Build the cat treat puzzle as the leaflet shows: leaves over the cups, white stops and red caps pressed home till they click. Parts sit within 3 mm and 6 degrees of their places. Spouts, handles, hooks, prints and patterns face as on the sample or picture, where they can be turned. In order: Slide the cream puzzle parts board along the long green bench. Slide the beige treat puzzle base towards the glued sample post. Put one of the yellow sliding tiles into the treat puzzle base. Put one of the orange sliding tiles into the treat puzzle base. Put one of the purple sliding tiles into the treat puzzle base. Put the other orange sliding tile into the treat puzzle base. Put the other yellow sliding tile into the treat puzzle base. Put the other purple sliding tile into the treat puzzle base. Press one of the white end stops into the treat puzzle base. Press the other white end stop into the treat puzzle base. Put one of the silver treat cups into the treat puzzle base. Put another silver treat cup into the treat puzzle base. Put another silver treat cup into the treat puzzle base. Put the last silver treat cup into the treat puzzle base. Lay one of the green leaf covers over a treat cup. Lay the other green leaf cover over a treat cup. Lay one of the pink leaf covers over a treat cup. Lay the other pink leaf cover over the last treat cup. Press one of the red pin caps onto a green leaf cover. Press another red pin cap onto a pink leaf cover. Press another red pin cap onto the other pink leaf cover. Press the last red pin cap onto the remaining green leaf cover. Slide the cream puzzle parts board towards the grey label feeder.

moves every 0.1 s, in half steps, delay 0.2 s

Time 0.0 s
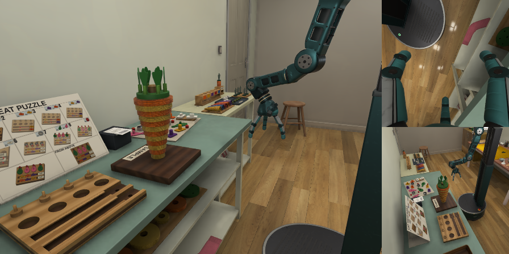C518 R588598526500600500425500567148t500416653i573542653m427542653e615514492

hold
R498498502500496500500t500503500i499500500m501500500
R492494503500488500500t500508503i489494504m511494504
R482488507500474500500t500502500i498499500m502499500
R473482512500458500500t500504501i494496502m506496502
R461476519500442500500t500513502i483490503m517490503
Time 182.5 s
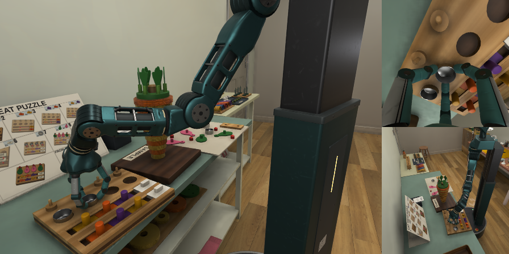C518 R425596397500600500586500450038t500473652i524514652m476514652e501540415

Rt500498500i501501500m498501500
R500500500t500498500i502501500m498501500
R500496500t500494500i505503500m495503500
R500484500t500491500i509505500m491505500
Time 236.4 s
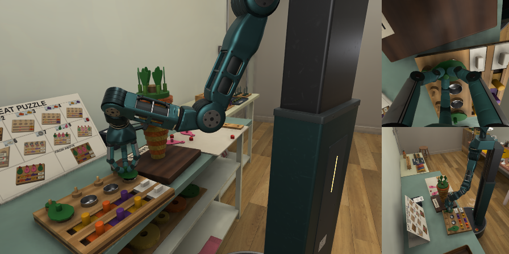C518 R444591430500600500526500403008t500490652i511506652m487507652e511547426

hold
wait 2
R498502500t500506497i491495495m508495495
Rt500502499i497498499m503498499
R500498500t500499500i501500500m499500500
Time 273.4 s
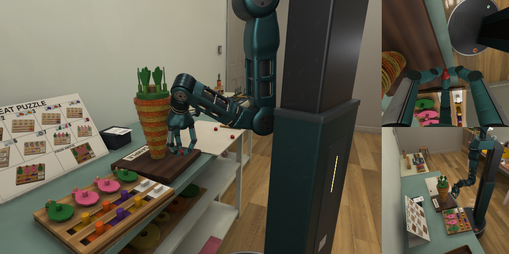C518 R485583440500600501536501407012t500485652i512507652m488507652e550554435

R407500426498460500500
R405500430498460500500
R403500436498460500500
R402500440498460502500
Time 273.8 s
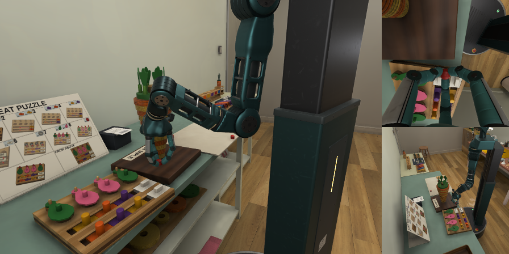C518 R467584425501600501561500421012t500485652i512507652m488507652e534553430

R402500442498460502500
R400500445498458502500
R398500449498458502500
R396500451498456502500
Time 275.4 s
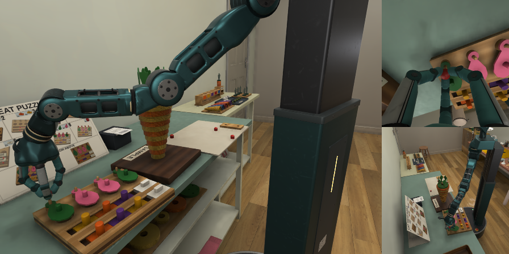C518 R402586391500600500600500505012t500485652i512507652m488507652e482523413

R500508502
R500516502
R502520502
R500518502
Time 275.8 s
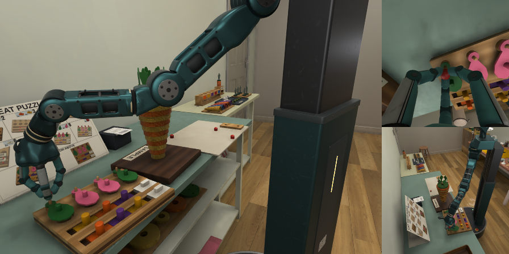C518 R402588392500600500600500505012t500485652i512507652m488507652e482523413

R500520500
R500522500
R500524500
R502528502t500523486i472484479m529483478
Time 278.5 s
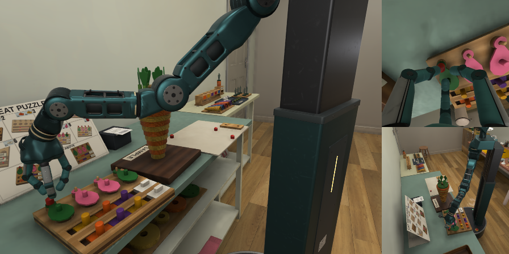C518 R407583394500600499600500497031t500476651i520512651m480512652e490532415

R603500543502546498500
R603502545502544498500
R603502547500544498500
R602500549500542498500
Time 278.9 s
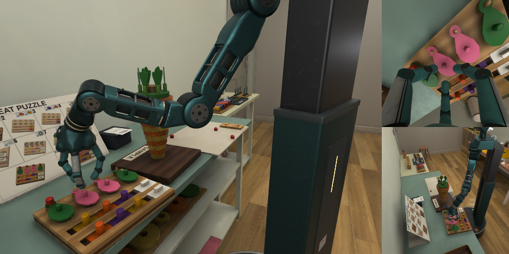C518 R428582402499600500594501466037t500473652i523514652m477513652e507544419

R600502551502542498500
R598502556502540498500
R596502558502540498500
R594502562500540498500
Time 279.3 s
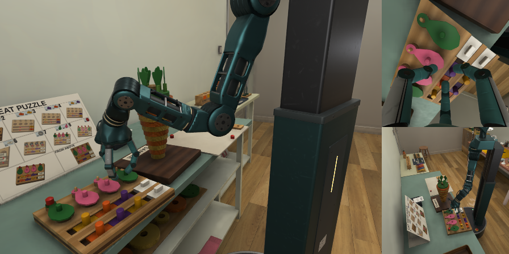C518 R449582412499600500580500440037t500473652i523514652m477513652e523551425

R593502564500540498500
R589502568502540498500
R587500572502540498500
R583500575502540498500
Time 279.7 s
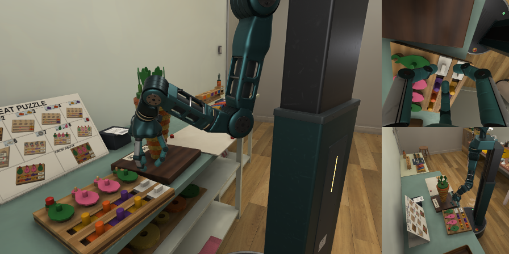C518 R469582425499600499560500420037t500473652i523513652m477513652e538554431

R577502579502540498500
R572502585500540498500
R566500590500540498500
R558500594502540500500
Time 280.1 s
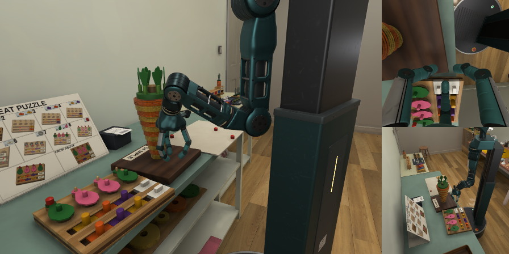C518 R486583441500600500534500406037t500473652i523513652m477513652e552554435

R549502599502536500500
R535500604502528500500
R523500609502522498500
R510500614
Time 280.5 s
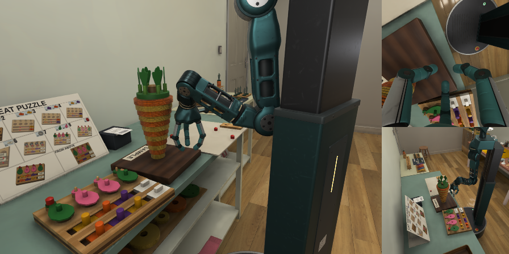C518 R497583461499600499508499400037t500473652i523513652m477513652e557553430

R498502614
R486500613502494500500
R476500614502490500500
R467500610504486500500
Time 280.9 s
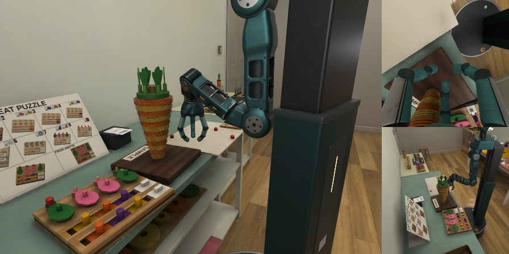C518 R499583483500600499501499400037t500473652i523513652m477513652e545554433

R459500607504484500500
R453498605502482500500
R447498604502484502500
R445500600502488502500
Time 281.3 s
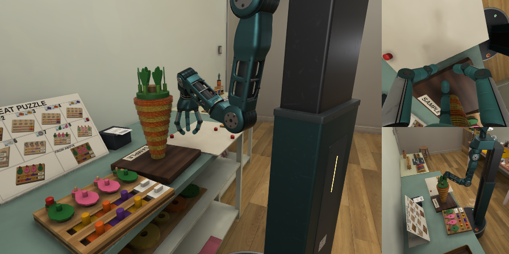C518 R492583506500600499510499401037t500473652i523513652m477513652e533552446

R440500596502490502500
R440506594502492500500
R440516588502494500500
R452540567
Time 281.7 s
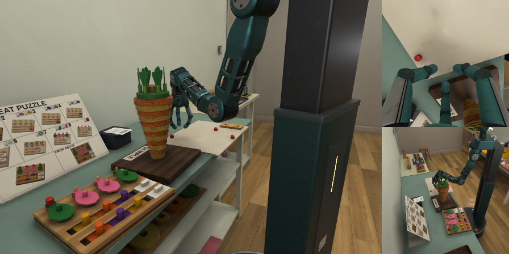C518 R481583526500600499519499402037t500473652i523513652m477513652e522546462

R467558544502498502500
R483556521
R494538506
R498520500
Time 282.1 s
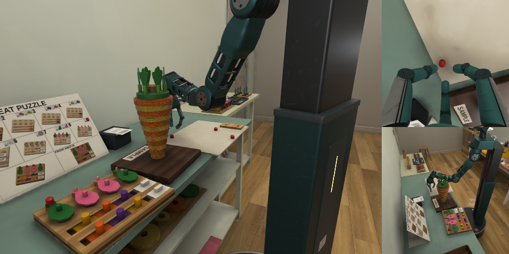C518 R473592539501600499521499402037t500473652i523513652m477513652e516541470

hold
hold
hold
R500510500t500502500i498499500m502499500
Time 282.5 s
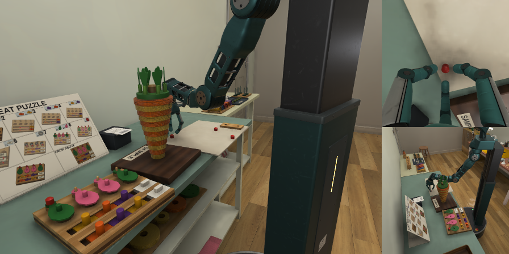C518 R472595539500600500521500402037t500473652i523513652m477513652e516541470

R500520500t500505500i496498500m504498500
R500526500i496498500
R500522500t500504500i496498500m504498500
R500516500t500504500i496498500m504498500
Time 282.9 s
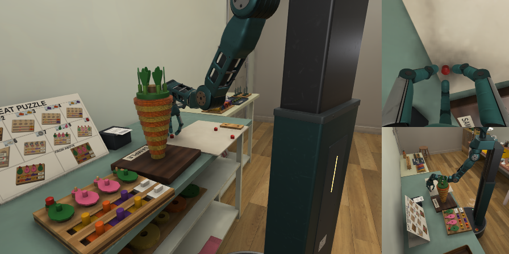C518 R472599539500600500521500402030t500477652i520512652m480512652e516541470

Rt500504500i496498500m504498500
R500502500t500504500i496498500m504498500
Rt500504500i496498500m504498500
Rt500504500i496497500m504498500
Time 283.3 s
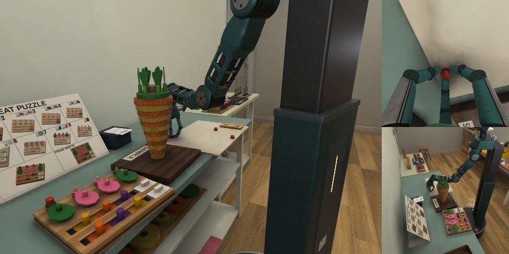C518 R472601539500600500521500402021t500481652i516509652m484509652e516541470

R500498500t500505500i495497500m504498500
R500488500t500508496i489494494m511494494
R500472498t500517490i478487484m522487485
R505444492t500524484i470483475m530483476
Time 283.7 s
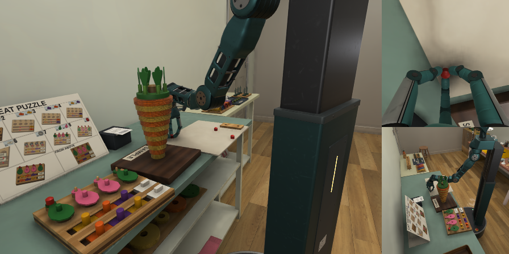C518 R472600539500600500521500402016t500484653i514508653m486508653e516541469

R515424481i471483477
R531428458500502500500t500522486i472484478
R548450433498504500500t500522487
R560474414498508498500i472484479
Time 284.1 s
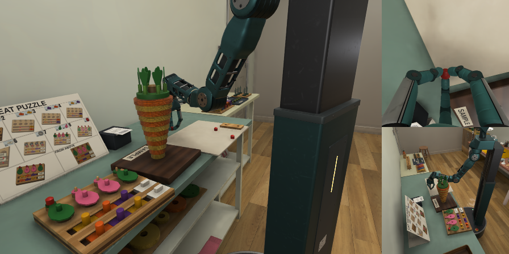C518 R475587535500600501520501402013t500486651i512507651m487508652e519543466

R564492407498510498500
R562500402498512498500
R557502398498512500500
R551502394500514500500
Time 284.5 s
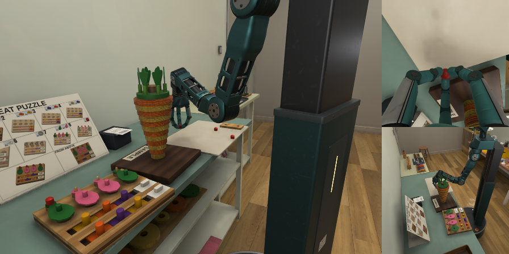C518 R488583516500600500514500401013t500486651i512507651m487508652e529551452

R545502393500516498500
R537502391498516498500
R529502388498512498500
R518502387498508498500
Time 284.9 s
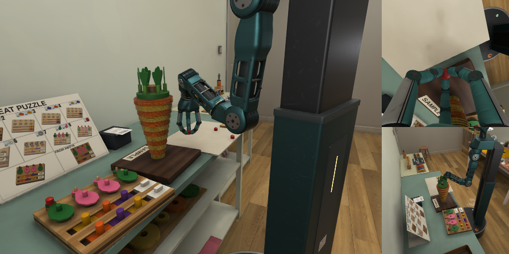C518 R497583494500600501504501400013t500486651i512507651m487508652e542554436

R508502385
R496502386498494500500
R482502387498486500500
R469502390498476500500
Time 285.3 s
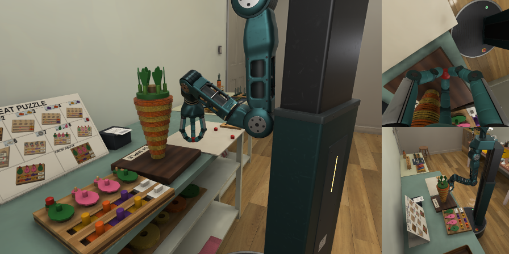C518 R499583471500600501502501400013t500486651i512507651m487508652e555553429

R457502393498470500500
R445502397498464500500
R435502402498462498500
R424502409498462498500
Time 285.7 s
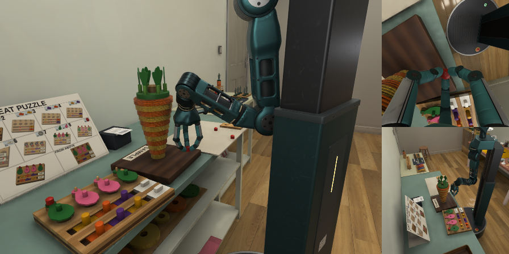C518 R492583449500600501521501402013t500486651i512507651m487508652e555553434

R416502415498462500500
R409502424498462500500
R407500430498464500500
R402500436498466502500
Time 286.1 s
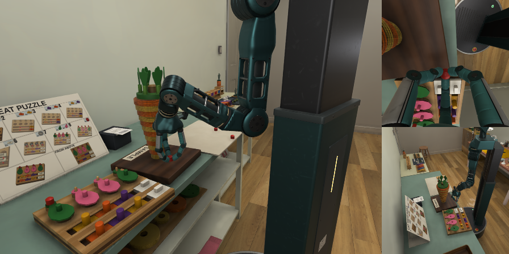C518 R475584431501600501547500412013t500486651i512507651m487508652e541554432

R400500441498468502500
R398500447498468500500
R395498453498466500500
R393498459498464502500
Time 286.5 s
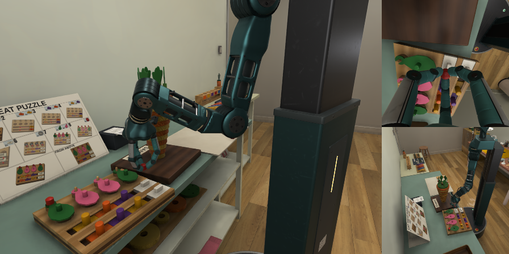C518 R455584419501600500566500425013t500486651i512507651m487508652e523551426

R389500463500464502500
R390500467500464502500t500521487i472485479m529483477
R390500471498464502500
R398502477498468502500i472485479
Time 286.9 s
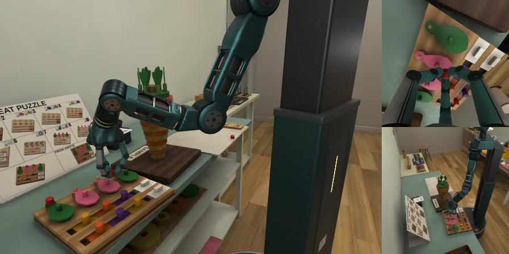C518 R432584411501600501583499444013t500486651i512507651m487508652e506544421

R413506482498472502500i472485479
R439512488500480502500i472485479
R466516496500488502500i472485479
R486512501i472485479m529483477
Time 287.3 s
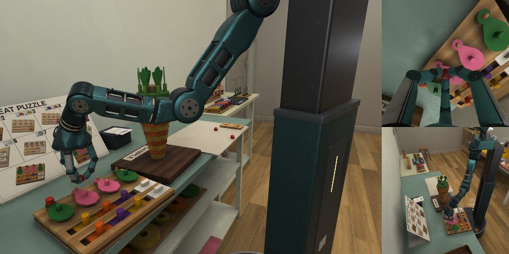C518 R414585406501600500593499462013t500486651i512507651m487508652e493535418

R496504500i472485479
Ri472485479
Ri472485479
R500502502i472486479
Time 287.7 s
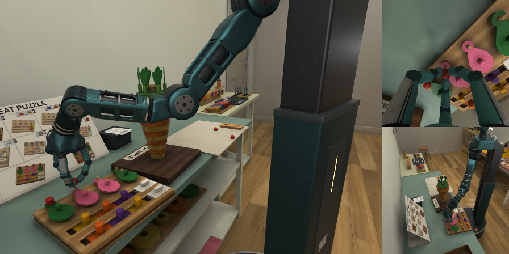C518 R412586406501600500593500464013t500486651i512507651m487508652e492534418

R500508502i472486479
R498514504i472486479
R498518504i472486479
R500520502i472486479
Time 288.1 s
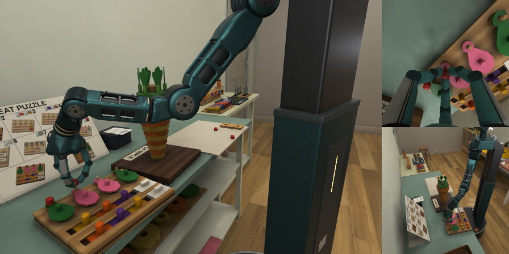C518 R412588407500600500593500464013t500486651i512507651m487508652e492534418

R500520500i472486479
R502522500i472486480m529483477
R500524500i472486480
R502528500i472486480m529483477
